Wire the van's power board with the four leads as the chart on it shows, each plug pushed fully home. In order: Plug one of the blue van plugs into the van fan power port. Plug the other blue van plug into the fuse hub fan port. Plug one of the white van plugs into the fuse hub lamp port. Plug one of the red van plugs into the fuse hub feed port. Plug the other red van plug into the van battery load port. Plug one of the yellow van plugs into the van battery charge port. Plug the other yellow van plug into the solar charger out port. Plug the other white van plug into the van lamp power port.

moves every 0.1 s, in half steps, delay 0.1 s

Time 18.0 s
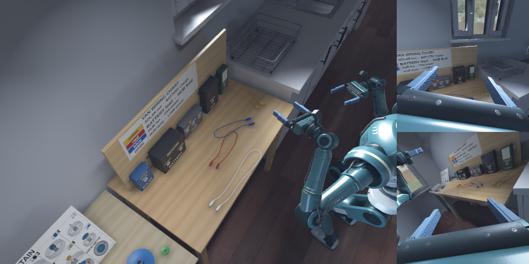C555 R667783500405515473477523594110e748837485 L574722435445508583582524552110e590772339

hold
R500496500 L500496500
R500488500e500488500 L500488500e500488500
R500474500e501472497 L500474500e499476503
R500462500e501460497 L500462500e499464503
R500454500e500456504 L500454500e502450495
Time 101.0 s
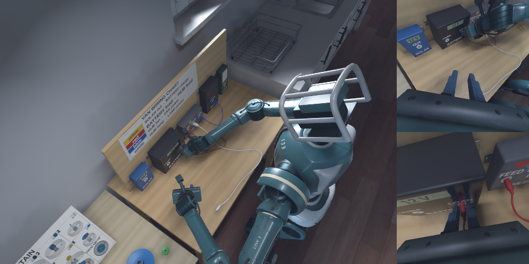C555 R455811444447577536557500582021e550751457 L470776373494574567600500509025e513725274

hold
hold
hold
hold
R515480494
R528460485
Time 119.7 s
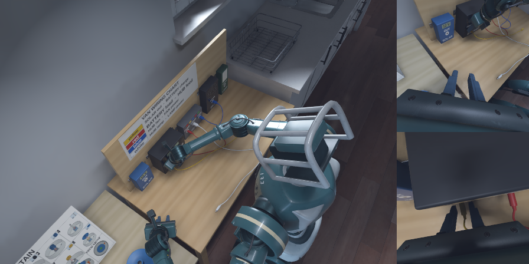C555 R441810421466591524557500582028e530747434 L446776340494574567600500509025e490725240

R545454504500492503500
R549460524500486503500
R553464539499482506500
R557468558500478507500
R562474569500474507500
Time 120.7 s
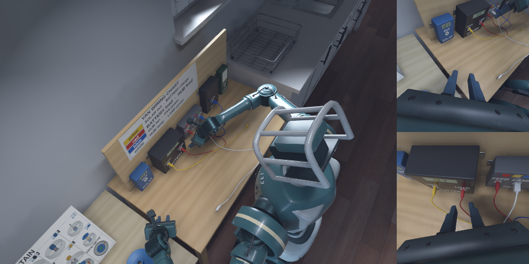C555 R471790442448585511525503597028e567739470 L446776340494574567600500509025e490725240

R584480548500476507500e617476529
R589478544500478507500
R591480540500478507500
R591480538500478507500
R592482535500480507500
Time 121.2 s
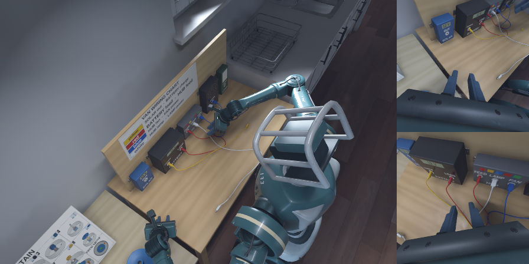C555 R495784455441580500504503600028e599734477 L446776340494574567600500509025e490725240

R594482531500480507500
R594482528502480506500
R594482528502482506500
R596482527499482506500
R598482526499480506500
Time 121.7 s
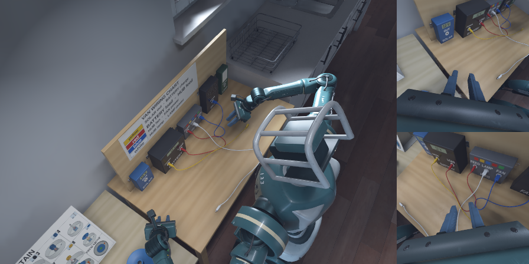C555 R520779464436576490485501599028e630729470 L446776340494574567600500509025e490725240

R592484525502482506500
R555490515
R518498504500496500500
hold
hold
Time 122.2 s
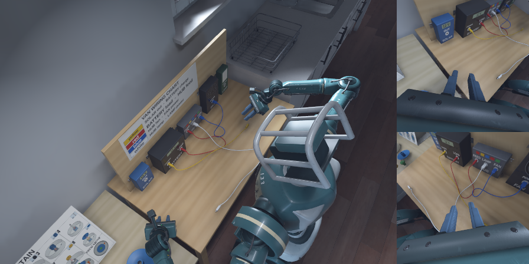C555 R538776468435574482474500597028e646724459 L446776340494574567600500509025e490725240

hold
hold
R500500500 B500498500
B499495500
B498489500
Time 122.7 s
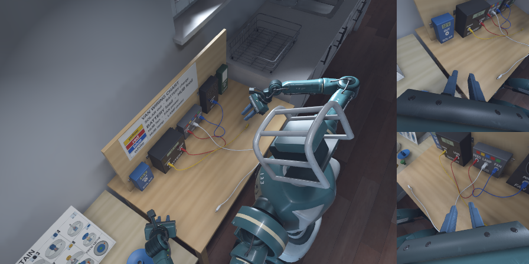C555 R538776468435574482474500596028e646724460 L446776340494574567600500509025e490725240

B497484500
B496479500
B495474500
B495470500
B494468500
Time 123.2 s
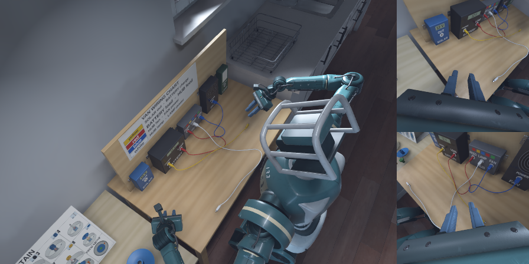C555 R545776475435574482474500596028e653724466 L453776347494574567600500509025e497725247

B494466500
B493464500
B493464500
B493464500
B494466499
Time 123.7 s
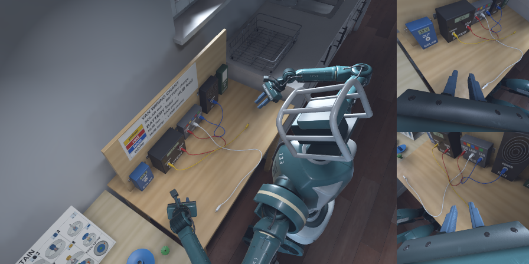C555 R559776488435574482474500596028e667724480 L467776360494574567600500509025e510725260

B494468499
B495471500
B495475500
B496479500
B497484500
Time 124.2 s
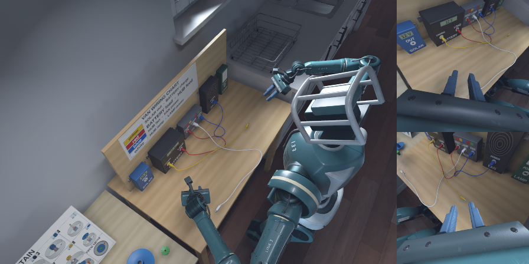C555 R571776500435574482474500596028e679724491 L479776372494574567600500509025e522725272

B498489500
hold
hold
hold
hold
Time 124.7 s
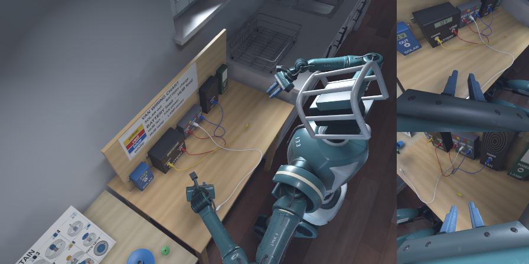C555 R575776503435574482474500596028e683724495 L483776376494574567600500509025e526725276

hold
hold
hold
L517512534500506500500
L536524570500514500507
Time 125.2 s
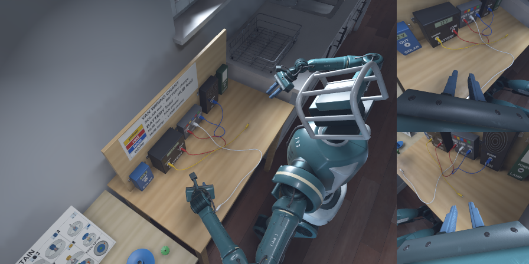C555 R575776503435574482474500596028e683724495 L483776375494574567600500509025e526725275

L546530588500518500500
L545530586500516500500
L544528581502516499500
L544528581502516499500
L544528584500516500500
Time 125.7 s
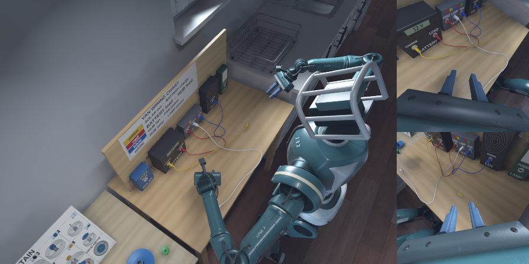C555 R575776503435574482474500596028e683724495 L494783396504574567600500494032e511729288

L546528583500516500500e445518577
L546528583501516502500
L544528581501516502500
L546530580502518499500
L546528580502518499500
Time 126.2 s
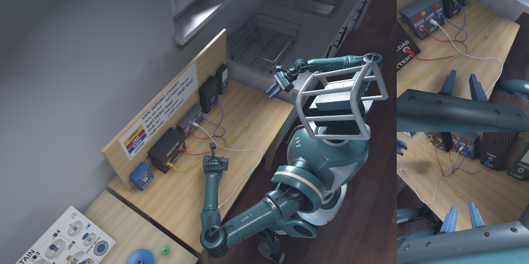C555 R575776503435574482474500596028e683724495 L506791419514574566598500479032e496735309

L544528581500516500500e474520590
L544528581500516500500
L546528580500518500500
L546530578500518500500
L545528579502516499500
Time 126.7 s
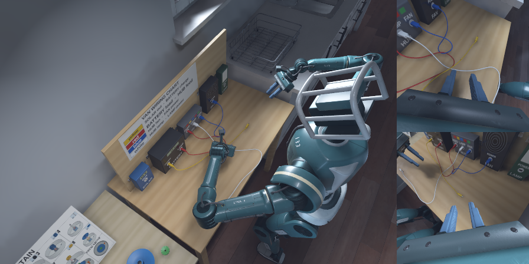C555 R575776503435574482474500596028e683724495 L518799441525574563593500463032e490742334

L545528579502516499500
L545528579500518500500
L545530579501518502500
L545532579501518502500
L545532579500516500500
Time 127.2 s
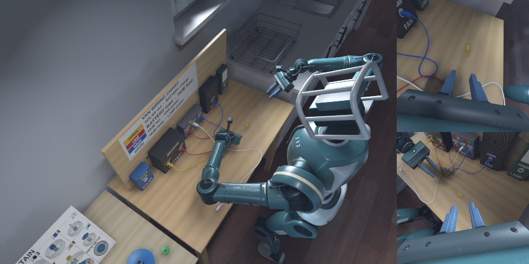C555 R575776503435574482474500596028e683724495 L531807462536573558585500448032e494750359

L545532579502516499500
L541532574502516499500
L525522544500510500500
hold
L497500500501500502500
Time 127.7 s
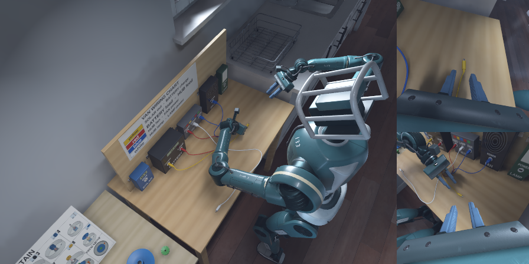C555 R575776504435574482474500596028e683724495 L542815481544573552577499436032e506757380

hold
hold
hold
hold
hold
L497500500
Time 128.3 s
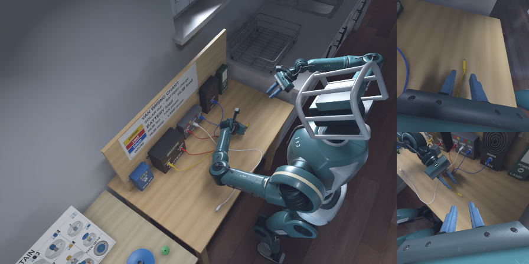C555 R575776503435574482474500596028e683724495 L541815481544573552577500436032e506757380

hold
hold
hold
L516510515500490500500
L531520529500482500500
L537524535500478500500e520494535
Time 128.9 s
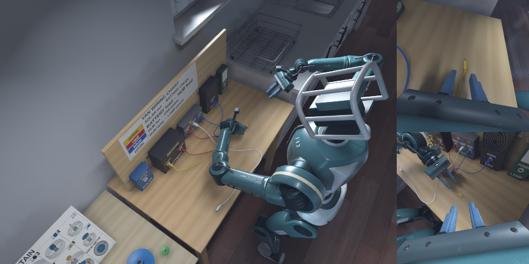C555 R575776503435574482474500596028e683724495 L542816482542573554579500438032e506757380

L534522533500478500500
L521520522
L510520510500496500500
L504522505
L502520506
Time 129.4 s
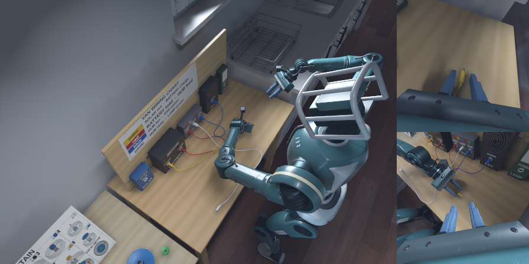C555 R575776503435574482474500596028e683724495 L549822489535573559586500449032e512758387

L501516504
L501514502
L502512499
L500510500
hold
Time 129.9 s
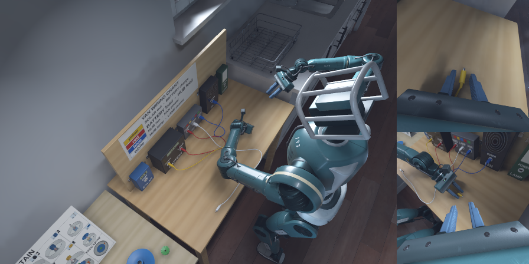C555 R575776503435574482474500596028e683724495 L550826490535573559586500450032e514760388

hold
hold
hold
L498504501498500501468
hold
hold
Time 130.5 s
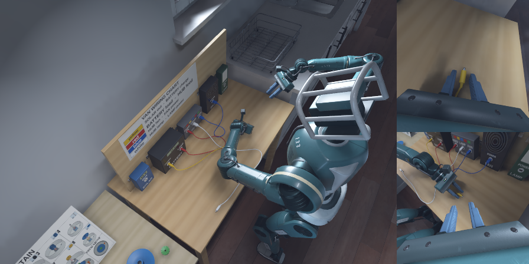C555 R575776503435574482474500596028e683724495 L549826490534573559586500449026e514761388

L500502500
hold
hold
L499500498
L493482493500496500500
L482460486500492500500
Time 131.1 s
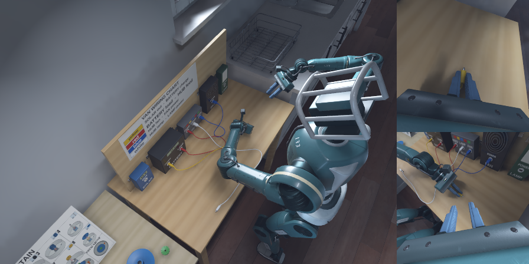C555 R575776503435574482474500596028e683724495 L549826490534573559586500449012e514760388

L466448473500488500500
L452448461500484500500
L436448450500478500500
L429450443500474500500
L424456439500472500500
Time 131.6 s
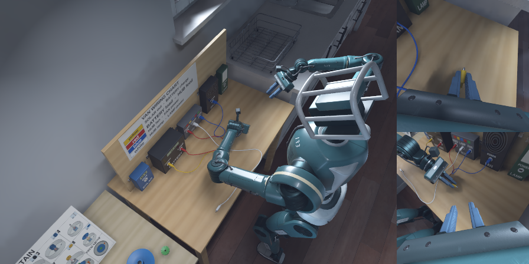C555 R575776503435574482474500596028e683724495 L539814481526574563592500462012e502751378

L424468436499474498500
L421478436499472498500
L417486434500470500500
L416492432500470500500e484496420
L415498431500470500500e488492422
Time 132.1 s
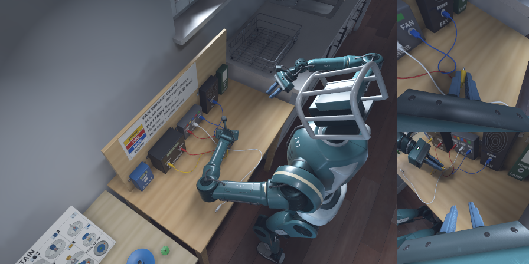C555 R575776503435574482474500596028e683724495 L518805464508573567599500488012e493747356

L415500431500470500500e494494423
L418502431500470500500e499498427
L417502430500470500500e501494430
L415502428500470500500
L415500428500470500500
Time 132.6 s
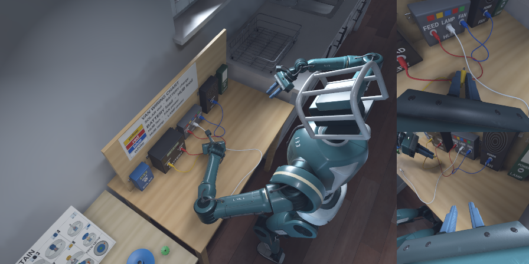C555 R575776503435574482474500596028e683724495 L495805445489573567599500516012e491746335

L415500428498470501500
L417500430498470501500
L417500430500470500500e511488450
L416500428500470500500e510484456
L415498428500470500500e511486460
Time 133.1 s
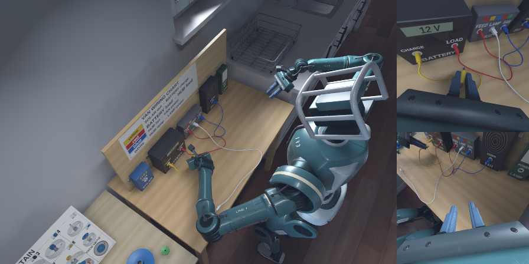C555 R575776503435574482474500596028e683724495 L472805425471574561590500543012e494744319

L417500427500470500500e511490465
L417500427500470500500
L416500425498468501500
L418502428498470501500
L419506433500472500500
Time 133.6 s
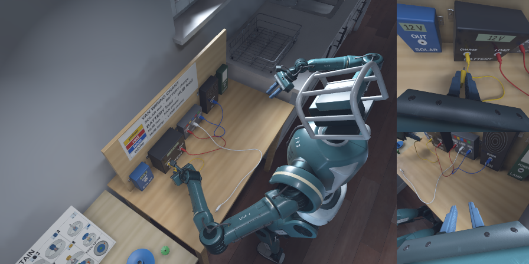C555 R575776503435574482474500596028e683724495 L449805405455574551575500567012e497741310

L422510440500474500500
L429516457500478500500e494498512
L435520478500482500500e490506524
L442524502e485512541
L453528517498496501500
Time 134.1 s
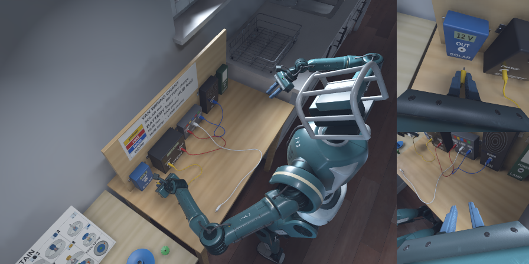C555 R575776503435574482474500596028e683724495 L429808392445574539558500581012e497741311

L473516514
L492506506
hold
hold
hold
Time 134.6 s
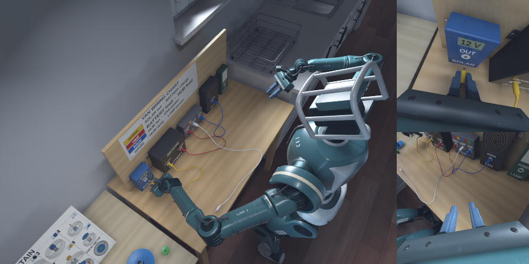C555 R575776503435574482474500596028e683724495 L423812395444574538557501582012e495744317

hold
hold
L481502511502500499500
L465504520
L471504521
L484502512
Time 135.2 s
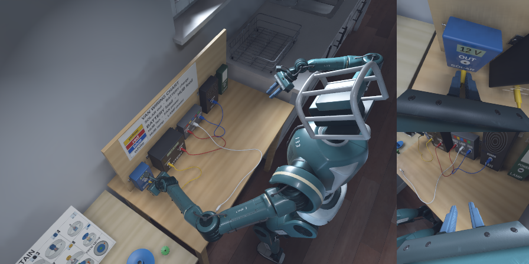C555 R575776503435574482474500596028e683724495 L418813398445574539557500582012e494744321

L490500507
L489500505
L489500508
L487500509
L484500512
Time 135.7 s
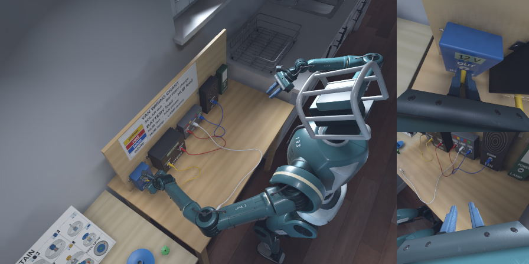C555 R575776503435574482474500596028e683724495 L415813399445574538557500582012e493745326

L482500513
L484502512
hold
L497500502
L503500498
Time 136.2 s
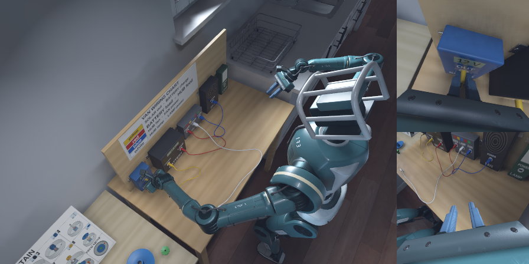C555 R575776503435574482474500596028e683724495 L414813400445574538557500582012e492745328

L505500496
hold
hold
L504500499500502500500
hold
hold
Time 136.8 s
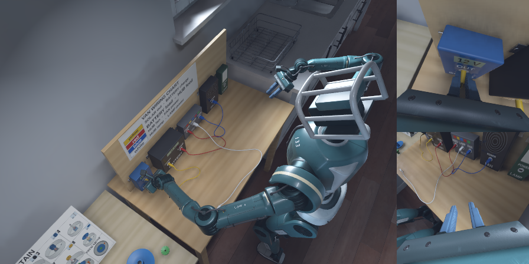C555 R575776503435574482474500596028e683724495 L414813400444573539557500582012e492745327

L500500500
L497500502500500500516
L495500504
hold
hold
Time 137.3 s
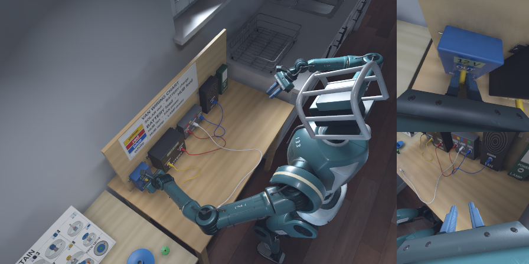C555 R575776503435574482474500596028e683724495 L414813400444573539557500582020e492746328

hold
hold
hold
L513480491
L528460480
L540448473502504499500
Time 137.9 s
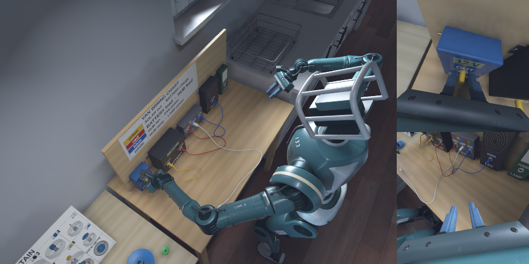C555 R575776503435574482474500596028e683724495 L414811400444573539557500582028e492745326

L548452475502510499500
L558456475500516500500
L566458475499520498500
L573460474499526498500e528464433
L578462475500532500500
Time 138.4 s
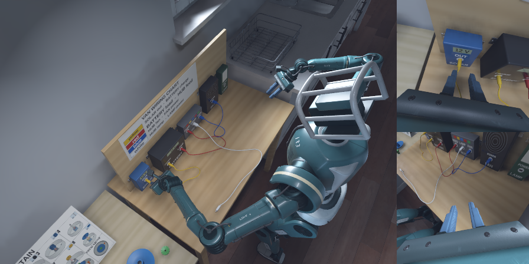C555 R575776503435574482474500596028e683724495 L428799393449573545565500576028e497738308

L581466476500534500500
L583466474499534498500
L581464476499534498500
L581466476499534498500
L583468474499536498500
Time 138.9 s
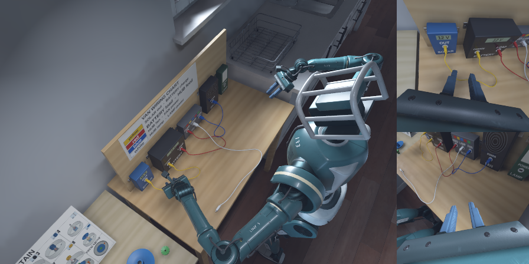C555 R575776503435574482474500596028e683724495 L450789386464574557585500553028e507730292

L583466474500536500500
L583466474500534500500
L583466474499534498500
L583466474499536498500
L578468475499534498500
